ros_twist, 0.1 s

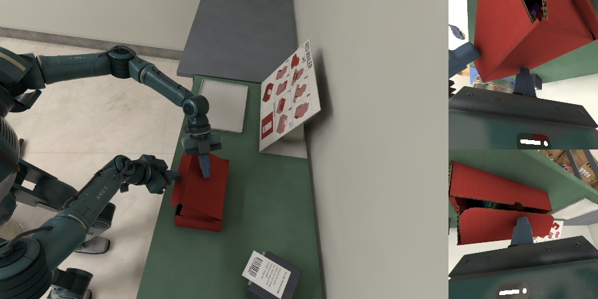R 520 115 120, 56 43 -71, -62 78 -1, 0. L 613 133 131, 23 -56 -80, 92 39 0, 0. Base. Camera 648 -332 867, 2 61 -79, 99 8 8

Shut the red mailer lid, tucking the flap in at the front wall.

right_twist: {linear: {x: 0.075, y: -0.002, z: -0.043}, angular: {x: 0.00, y: 0.00, z: 0.00}}
right_gripper: {position: 0.000}
left_twist: {linear: {x: 0.000, y: 0.000, z: 0.000}, angular: {x: 0.00, y: 0.00, z: 0.00}}
left_gripper: {position: 0.000}
cmd_vel: {linear: {x: 0.000, y: 0.000}, angular: {z: 0.00}}
